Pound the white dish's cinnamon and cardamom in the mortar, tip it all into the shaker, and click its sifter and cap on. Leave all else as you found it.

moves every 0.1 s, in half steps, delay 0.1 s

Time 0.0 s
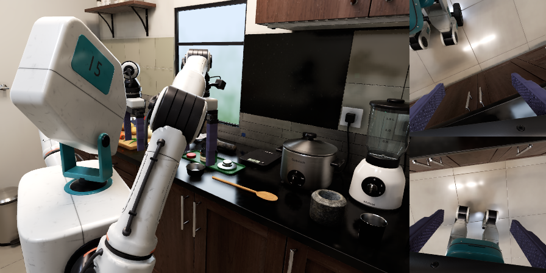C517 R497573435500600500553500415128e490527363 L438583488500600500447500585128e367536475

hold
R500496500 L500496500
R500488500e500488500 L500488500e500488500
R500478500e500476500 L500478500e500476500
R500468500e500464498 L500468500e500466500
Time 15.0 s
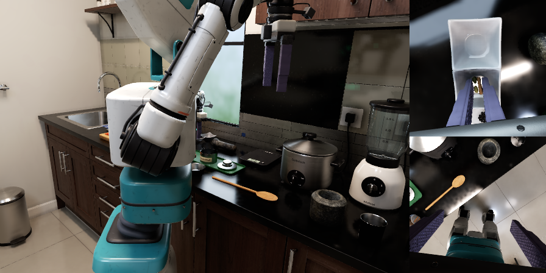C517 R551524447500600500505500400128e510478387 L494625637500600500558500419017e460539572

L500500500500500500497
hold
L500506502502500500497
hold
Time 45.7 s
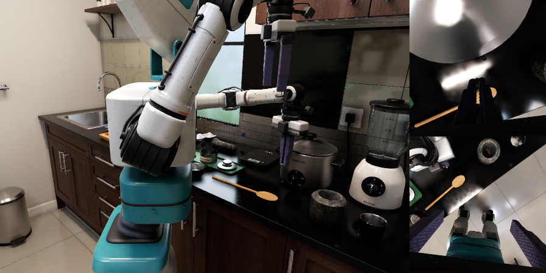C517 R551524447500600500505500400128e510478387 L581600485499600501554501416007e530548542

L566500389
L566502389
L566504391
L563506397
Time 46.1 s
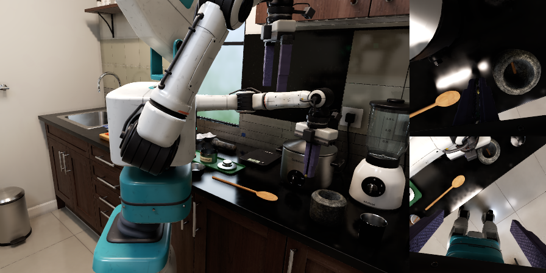C517 R551524447500600500505500400128e510478387 L595600461498600501554502416007e543546516

L553506418499498496500
L537504444
L519502474498500498500
hold
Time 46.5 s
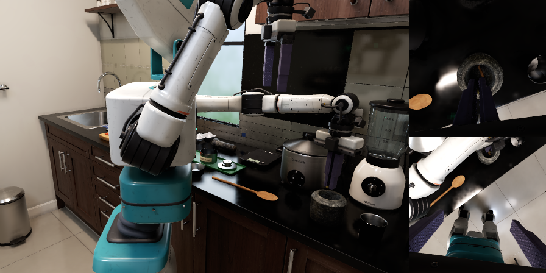C517 R551524447500600500505500400128e510478387 L604601445499600501554501416007e546543491

hold
hold
hold
L498528498
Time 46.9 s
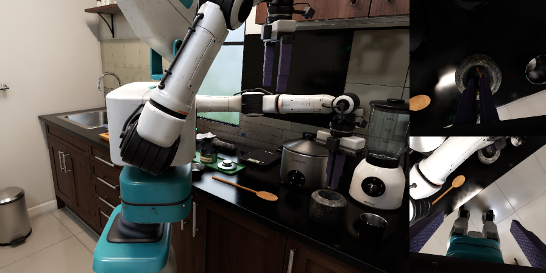C517 R551524447500600500505500400128e510478387 L605601445500600500554500416007e546543490

L499556496
L498566498
L500560500500500500508
L500538502
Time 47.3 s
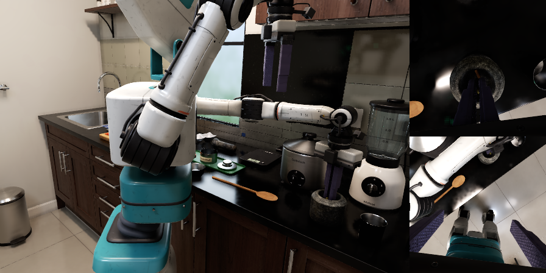C517 R552524447500600500505500400128e510478387 L604612444499600500554500416007e546548491

hold
hold
hold
hold
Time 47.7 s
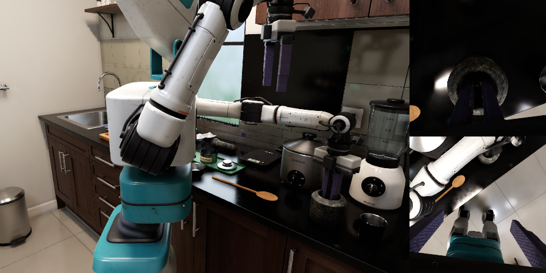C517 R551524447500600500505500400128e510478387 L604616444499600500554500416015e546551491

hold
hold
hold
hold
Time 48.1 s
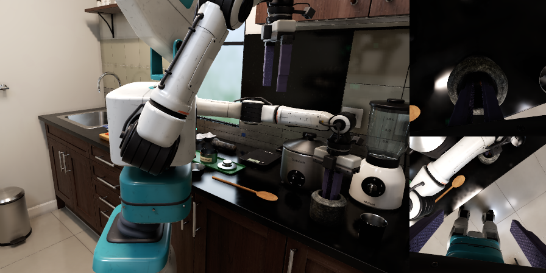C517 R551524447500600500505500400128e510478387 L604616444499600500554500416015e546551491

hold
L500482500
L498460502
L486442512500496498500
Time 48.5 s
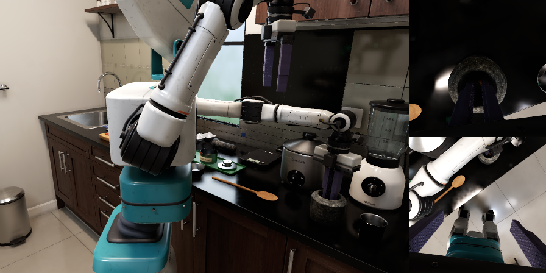C517 R552524447500600500505500400128e510478387 L604613444500600500554500416015e546550491

L472438529500490498500
L455456551498482498500e492482596
L437482569496476498504e482490625
L427496584496470498500
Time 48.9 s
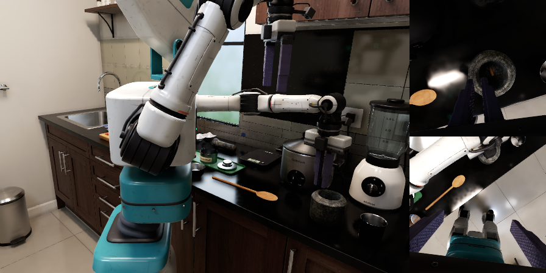C517 R551524447500600500505500400128e510478387 L597602452502600499562498422015e545545504

L424498593496466498508
L425498599496466500500
L429500604496466500504
L432502606494466499500
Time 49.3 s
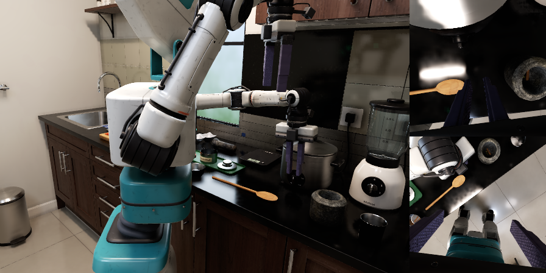C517 R551524447500600500505500400128e510478387 L581601473506600497579494439027e536546533

L432502608494464499504
L434504609494464499500
L438504609494464499504
L440504611494464499500
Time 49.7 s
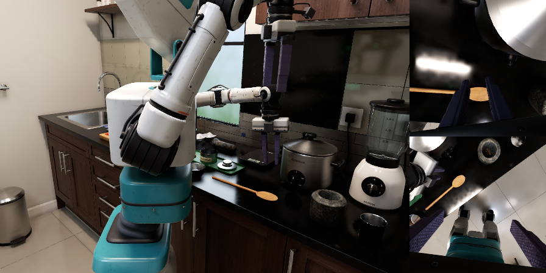C517 R551524447500600500505500400128e510478387 L566602496510599494592489463035e517548556

L442504612494466499505
L443506614494466499500
L447506614494464499504
L449508615492464499500
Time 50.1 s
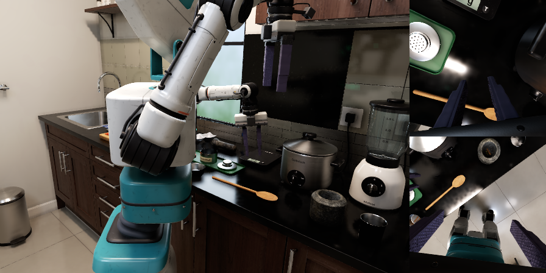C517 R551524447500600500505500400128e510478387 L554602521514599492598486490044e489548570

L453508615492466499504
L455508617492466499500
L457508616492464499504e406488494
L459508618492464499500e421492488
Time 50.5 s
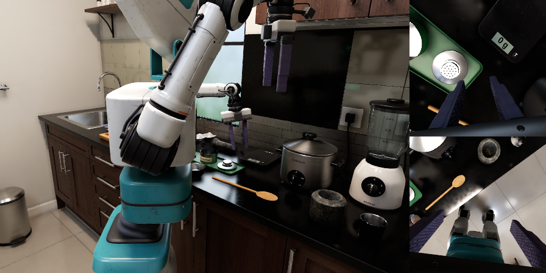C517 R551524447500600500505500400128e510478387 L544604547517598490597485517052e462544573

L463510618492466499500e435494488
L465512619492466499500e451492488
L467512621490466499500e469498492
L469514621490466499500
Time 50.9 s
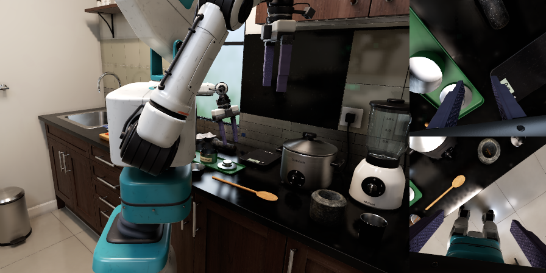C517 R551524447500600500505500400128e510478387 L535606573521597488589486543052e448542570

L475514622490466499500
L479516622492466501500
L487518621492466501500
L493518602492472499500
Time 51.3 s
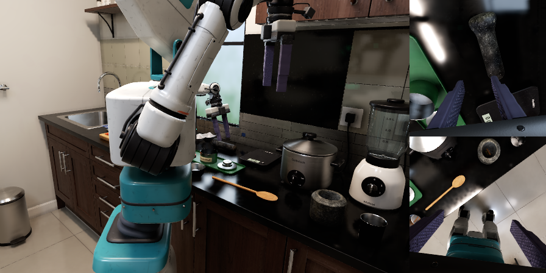C517 R551524447500600500505500400128e510478387 L530610599525596485575490565052e448542570

L497514572494480499500
L499506540498488502500
L500502514
L502500502502500500500
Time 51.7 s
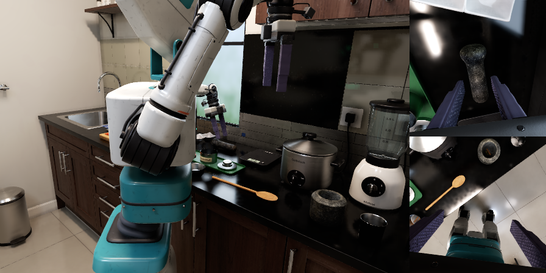C517 R551524447500600500505500400128e510478387 L529612613527595484566494575052e456543572

hold
hold
L500512500
L500528502
L500544502
